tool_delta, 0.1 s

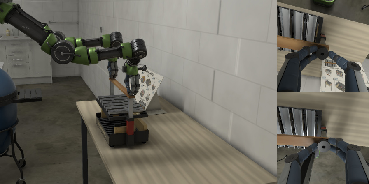R -29 418 1534, 0 100 0, 48 0 -88, 27, tips 0 -22 144, 12 22 146, -12 23 146. L -155 417 1906, 0 100 0, -43 0 90, 26, tips 0 22 145, 12 -22 146, -12 -21 146. Base. Camera 728, 1 26 96, 100 -2 0

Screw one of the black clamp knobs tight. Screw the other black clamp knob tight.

R500499499500500547480t500528487i500478491m500476491 L499501499500500547482t500480491i500517494m500516495 B500500500
